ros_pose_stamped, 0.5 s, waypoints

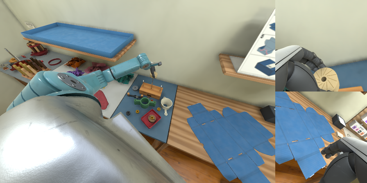R 385 -398 155, 0 0 -100, 100 0 0, 96, tips 15 -12 123, 21 106 124, 4 106 125. L 567 388 234, 27 -28 -92, -72 -70 0, 48, tips 15 -14 124, 24 -77 125, 6 -76 125. Base. Head 47 50. Camera 82 56 699, 44 47 -77, 73 -68 0
right_pose: {position: {x: 0.3850, y: -0.3975, z: 0.1549}, orientation: {x: 0.707, y: 0.707, z: -0.001, w: 0.000}}
right_gripper: {position: 0.0960}
right_thumb: {thumb_x: 0.0150, thumb_y: -0.0120, thumb_z: 0.1231}
right_index: {index_x: 0.0212, index_y: 0.1056, index_z: 0.1243}
right_middle: {middle_x: 0.0040, middle_y: 0.1063, middle_z: 0.1253}
left_pose: {position: {x: 0.5665, y: 0.3880, z: 0.2338}, orientation: {x: 0.903, y: -0.381, z: 0.183, w: 0.076}}
left_gripper: {position: 0.0478}
left_thumb: {thumb_x: 0.0152, thumb_y: -0.0139, thumb_z: 0.1243}
left_index: {index_x: 0.0243, index_y: -0.0769, index_z: 0.1251}
left_middle: {middle_x: 0.0061, middle_y: -0.0765, middle_z: 0.1252}
base: {forward: 0.0000, left: 0.0000, turn_left: 0.000}
head: {pan: 0.819, tilt: 0.873}

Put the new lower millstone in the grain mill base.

right_pose: {position: {x: 0.3849, y: -0.3976, z: 0.1549}, orientation: {x: 0.707, y: 0.707, z: -0.001, w: 0.000}}
left_pose: {position: {x: 0.5658, y: 0.3877, z: 0.1469}, orientation: {x: 0.903, y: -0.381, z: 0.183, w: 0.076}}
left_gripper: {position: 0.0334}
left_thumb: {thumb_x: 0.0161, thumb_y: -0.0353, thumb_z: 0.1205}
left_index: {index_x: 0.0229, index_y: -0.0658, index_z: 0.1233}
left_middle: {middle_x: 0.0060, middle_y: -0.0649, middle_z: 0.1223}
base: {forward: 0.0001, left: 0.0001, turn_left: 0.000}
head: {pan: 0.816, tilt: 0.872}
